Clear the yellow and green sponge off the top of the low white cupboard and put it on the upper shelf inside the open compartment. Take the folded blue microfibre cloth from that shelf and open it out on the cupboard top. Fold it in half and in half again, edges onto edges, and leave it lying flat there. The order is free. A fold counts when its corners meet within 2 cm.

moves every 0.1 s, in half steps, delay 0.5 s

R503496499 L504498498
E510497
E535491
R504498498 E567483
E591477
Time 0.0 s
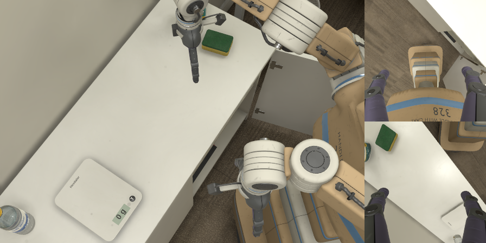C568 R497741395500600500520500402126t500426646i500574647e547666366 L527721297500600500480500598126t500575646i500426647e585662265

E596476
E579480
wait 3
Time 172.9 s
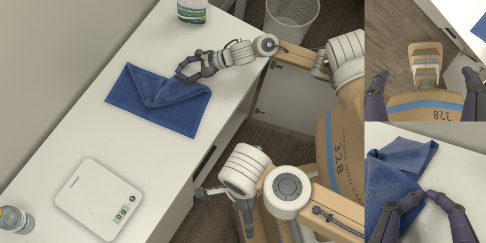C568 R487813419417555502502500600000t500491647i500508648e601785408 L524722296507600501480500598126t500575646i500426647e579660262

Rt500534476i500455460
Rt500531479i500458463
Rt500530479
hold
hold
R503480498t500526483i500461469
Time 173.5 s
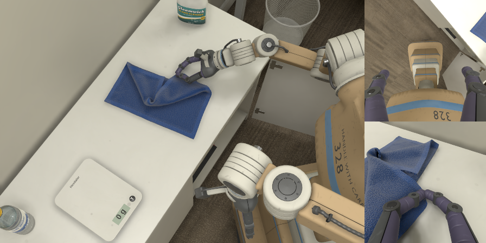C568 R487814419417555502502500600000t500495644i500503646e601785408 L524722296507600501480500598126t500575646i500426647e579660262

R503462498t500508494i500482487
R504456500t500487500i500511498
R506464498t500479501i500522500
R508472497i500521502
R508476497
R506476498t500497501
R505478497
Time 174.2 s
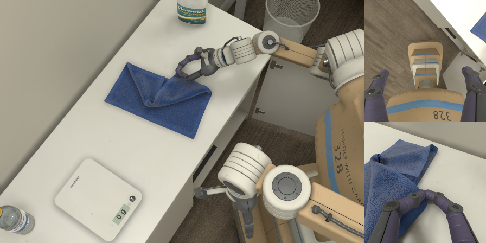C568 R488808419417556502502500600000t500492644i500505645e601784410 L524722296507600501480500598126t500575646i500426647e579660262

R505486497
R503492498
hold
hold
R497512499
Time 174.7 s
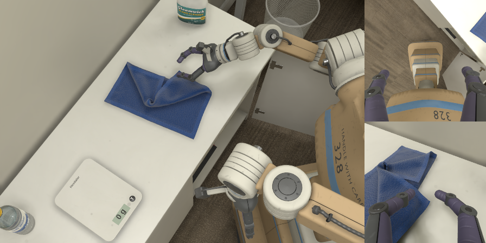C568 R489803419417556502502500600035t500474646i500525646e600782413 L524722296507600501480500598126t500575646i500426647e579660262

R496528500
R496534500
R497530499
R499524498
R501520497
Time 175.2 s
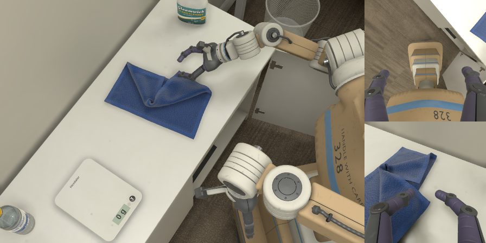C568 R489803419417556502502500600035t500474646i500525646e600783413 L524722296507600501480500598126t500575646i500426647e579660262

R503518498
R503516498
R502510499
Rt500499500
R503504501
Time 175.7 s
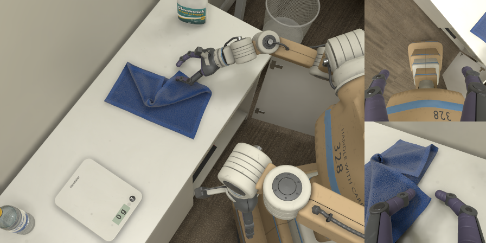C568 R488811419417556502502500600035t500474646i500525646e601785409 L524722296507600501480500598126t500575646i500426647e579660262

hold
Rt500504500i500495500
hold
Rt500504500
Rt500504500i500495500
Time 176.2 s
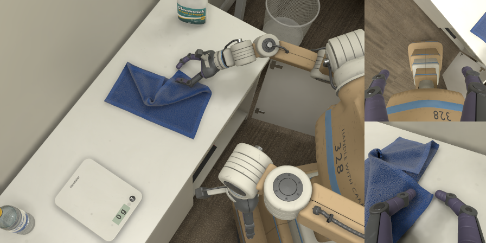C568 R488813419417555501502501600035t500474646i500525646e601785408 L524722296507600501480500598126t500575646i500426647e579660262

Ri500495500
Rt500504500i500495500
Rt500504500i500495500
Ri500495500
Rt500504500i500495500
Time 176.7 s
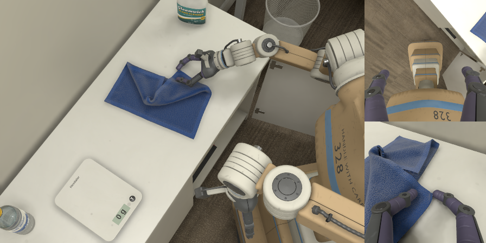C568 R488814419417555501502501600025t500479646i500520646e601785408 L524722296507600501480500598126t500575646i500426647e579660262

Rt500504500i500495500
Rt500504500i500495500
Rt500504500i500495500
Rt500504500i500495500
Rt500505500i500494500
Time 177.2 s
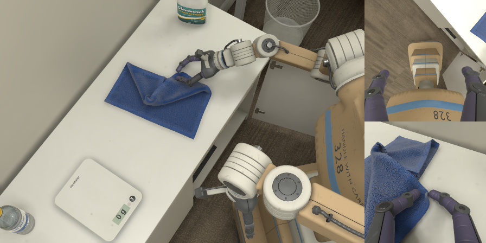C568 R488814419417555501502501600013t500483646i500513647e601785408 L524722296507600501480500598126t500575646i500426647e579660262

Rt500505500i500494500
Rt500501500i500493499
Rt500508497i500487494
Rt500522489i500469481
Rt500533480i500457465
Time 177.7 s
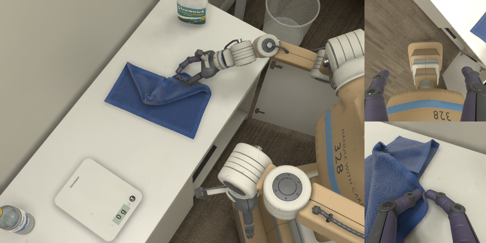C568 R488814419417555502502500600004t500487646i500508647e601785408 L524722296507600501480500598126t500575646i500426647e579660262

Rt500534477i500455460
Rt500533478i500456461
Ri500456462
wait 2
R504478495
R505456490
R504446488
R504450488
R504468491
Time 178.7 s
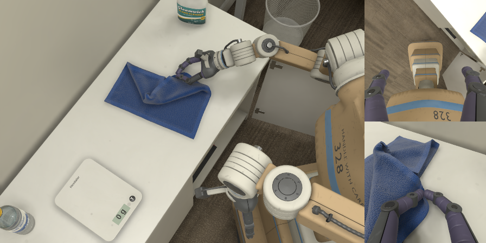C568 R488814419417555502502500600000t500491646i500503646e601785407 L524722296507600501480500598126t500575646i500426647e579660262

R502486496
hold
hold
R505484485505496504500
R510472470511490510500
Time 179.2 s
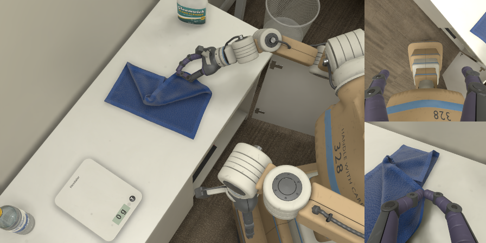C568 R488804417417556502502500600000t500491645i500503646e600784411 L524722296507600501480500598126t500575646i500426647e579660262

R516462454515486516500
R519456441519482519500
R522458429522480517500
R521466425525480513500
R521478421525478510500
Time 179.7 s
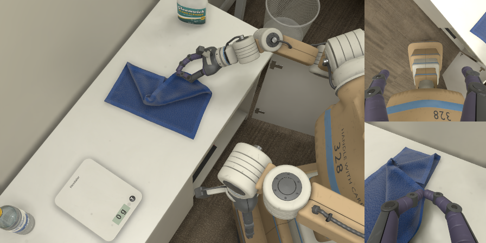C568 R489801414415553501499497600000t500491645i500503646e602784410 L524722296507600501480500598126t500575646i500426647e579660262

R523490417527478504500
R524508418526478500500
R521522421527478497500
R519534429525478494500
R517542437522480493500
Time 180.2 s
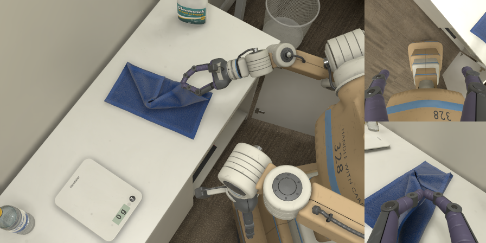C568 R494792395410542495483475595000t500491645i500503646e610787398 L524722296507600501480500598126t500575646i500426647e579660262

R514546448517486494500e514494439
R511542458514490496500e515494464
R508540469511492498500e515494493
R508532479507494500500e513496509
R507518489e507498507
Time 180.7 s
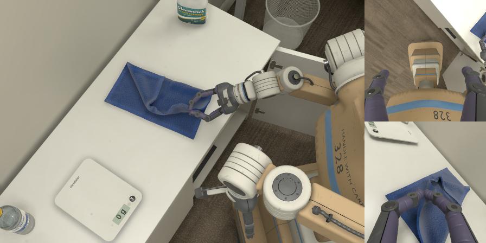C568 R499800376413547488465456583000t500491645i500503646e615787379 L524722296507600501480500598126t500575646i500426647e579660262

Re502500503
R502498499
hold
hold
hold
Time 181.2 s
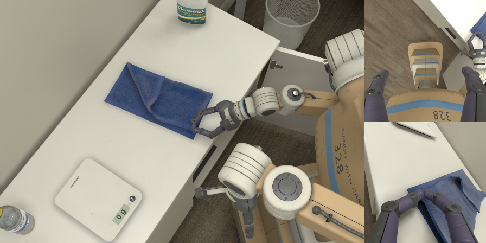C568 R501809369414550487459450576000t500491645i500503646e618786375 L524722296507600501480500598126t500575646i500426647e579660262

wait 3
R501498487e498500494
R500502478e500500488
R500504474e499500487
R500502478e500500488
R501500487e498500494
R503498493e499500498
hold
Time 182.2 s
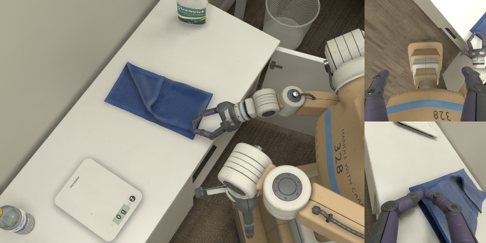C568 R501810367414550487459450577000t500491645i500502646e619786374 L524722296507600501480500598126t500575646i500426647e579660262

hold
hold
R501482509496496505500
R503466519490492511500
R507452529484486515500
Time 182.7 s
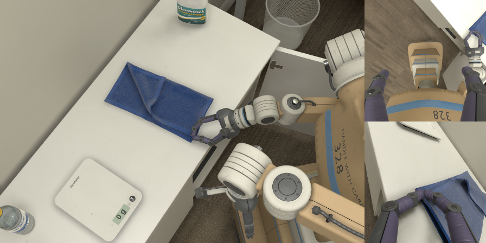C568 R500811364414550487459450576000t500491645i500502646e619786373 L524722296507600501480500598126t500575646i500426647e579660262

R509442532480482517500
R504434526481484515500
R502434518483490511500
R498444504488498507500
R496456493
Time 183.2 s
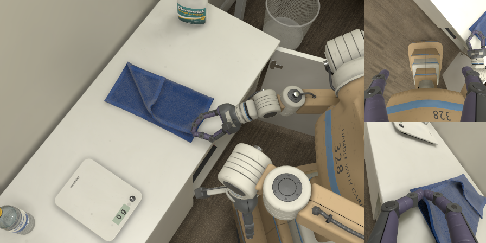C568 R501805367412543479458453577000t500491645i500502646e619785386 L524722296507600501480500598126t500575646i500426647e579660262

R494488480500500504500
R494522468507498503500
R497538466510498501500
R500542467512498497500
R500540474512498497500
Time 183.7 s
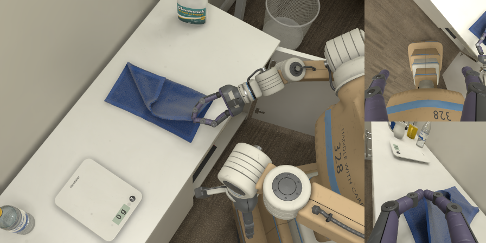C568 R500790370411532468456458580000t500491645i500503646e617783403 L524722296507600501480500598126t500575646i500426647e579660262

R500542478514498496500
R503538482513500494500
R502536485512500493500
R501532487507502493500
R500530493505504492500
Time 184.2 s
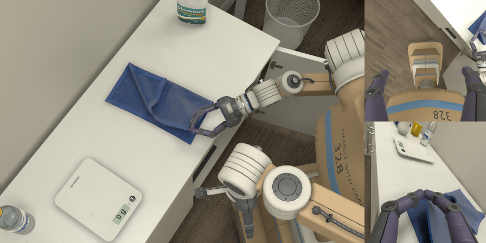C568 R499799363411535469455452575000t500491645i500503646e617786392 L524722296507600501480500598126t500575646i500426647e579660262

R501516494
hold
hold
hold
hold
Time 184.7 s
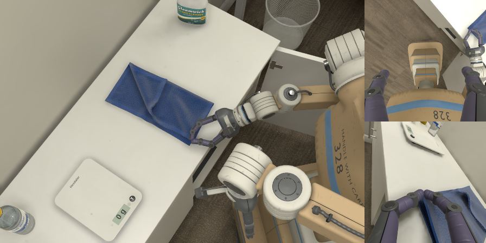C568 R499810360414543474453448571000t500491645i500503646e617787384 L524722296507600501480500598126t500575646i500426647e579660262

hold
Rt500530481i500459466
Rt500515490i500477483
Rt500492499i500508498
Rt500481501i500525501
Rt500479502i500528502
hold
Rt500496500i500508500
Ri500501500
R502496499
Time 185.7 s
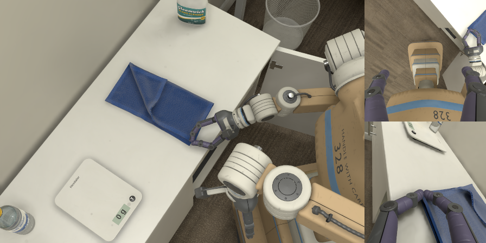C568 R499810359414543474453449572001t500488644i500506644e617787383 L524722296507600501480500598126t500575646i500426647e579660262

R502494496i500499500
R503488493
R503484493
R505476492499500498500
R505466492492502495500
R501458497485504491500
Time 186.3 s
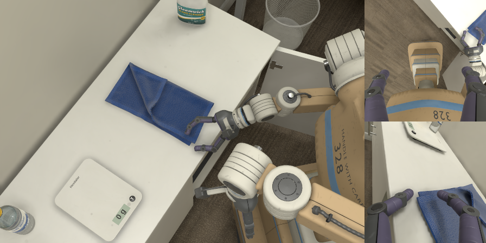C568 R499810359414543474453449572041t500471646i500529647e617787383 L524722296507600501480500598126t500575646i500426647e579660262

R492448514475506487500
R481450538474506486500
R472466565478504488500
R465480584482504490500
R462486590482504490500
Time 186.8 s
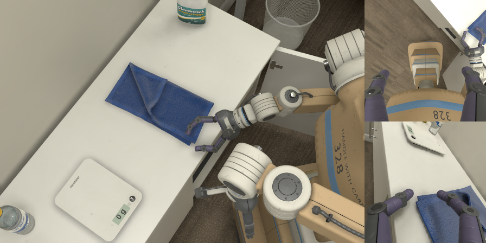C568 R500805358415545473452453574041t500471646i500529646e615787384 L524722296507600501480500598126t500575646i500426647e579660262

R461488588482504490500
R462488586483504492500
R463486587483504492500
R462486590485504491500
R464486589485504491500
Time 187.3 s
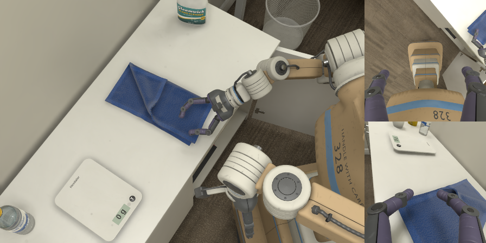C568 R493796373418548468452473583041t500471646i500529646e599781416 L524722297507600501480500598126t500575646i500426647e579660262

R464488585486504492500
R472490568489504493500
R481490545492504495500
R490492525496502498500
hold
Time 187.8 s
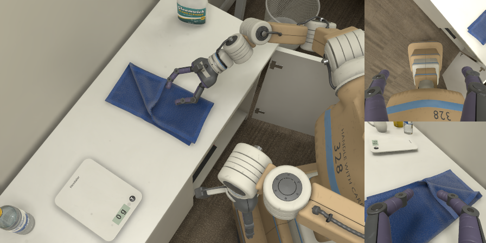C568 R482794397421549463453490588041t500471646i500529646e589770431 L524722296507600501480500598126t500575646i500426647e579660262

hold
hold
hold
hold
hold
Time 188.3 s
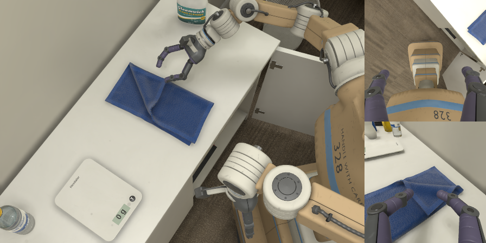C568 R476792410423550461455500589041t500471646i500529646e584766435 L524722296507600501480500598126t500575646i500426647e579660262

R502498499
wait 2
R502508499502492499500t500503500i500497500
R499520498502484496500t500504500i500495500
R496532498503476493500t500503500i500495499
R497540499505470492500t500513497i500481494
R500532500504476495500t500504499i500494498
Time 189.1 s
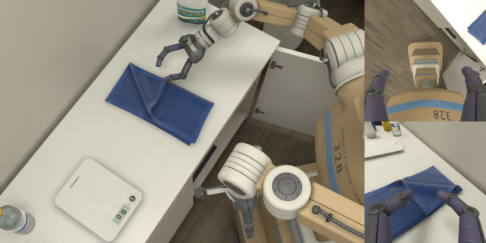C568 R476793410423550461455500589041t500471646i500529646e584766435 L524722296507600501480500598126t500575646i500426647e579660262

R502520499502484496500t500498501i500504502
R502508499503490498500
hold
hold
hold
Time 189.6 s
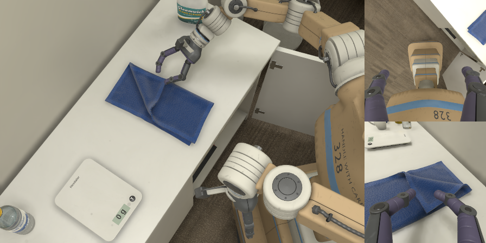C568 R475801410433554449439500579019t500481644i500516644e575760438 L523722296507600501480500598126t500575646i500426647e579660262

hold
hold
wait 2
R504504500499502498500
R506514501
R506520501496500498500
